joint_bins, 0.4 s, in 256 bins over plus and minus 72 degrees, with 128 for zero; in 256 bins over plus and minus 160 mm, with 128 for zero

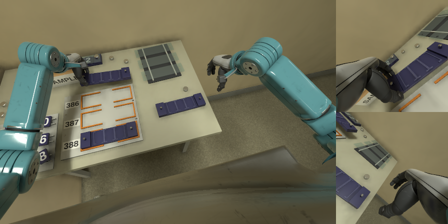R joints 18 45 -17 124 29 -82 35, 460 -288 97, -1 0 -100, 100 0 -1, 66, tips 15 6 124, 21 87 125, 4 87 125. L joints 45 15 -24 81 16 -75 21, 625 200 75, -1 -4 -100, -100 0 1, 52, tips 15 -13 125, 21 -79 125, 4 -80 125. Torso joints 300. Base. Camera 134 -16 556, 46 -12 -88, -25 -97 0

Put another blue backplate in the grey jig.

128 128 128 128 128 128 128 176 128 128 128 128 128 128 128 128 128 111 138 131 158 129 114 132 99 128 128 128 128 128 128 128 127 128 128 128 128 128
